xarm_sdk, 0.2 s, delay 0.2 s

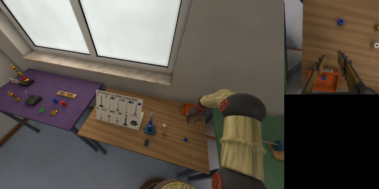R 657 83 92, 1 0 -100, -42 91 0, 45. Camera 48 230 992, 56 31 -77, 48 -88 0
arm.set_servo_cartesian([656.5, 83.0, 92.2, -179.7, 0.8, -155.4])
arm.set_gripper_position(290)

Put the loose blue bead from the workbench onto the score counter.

arm.set_servo_cartesian([554.4, 73.0, 88.7, -179.9, 0.2, -155.5])
arm.set_gripper_position(298)
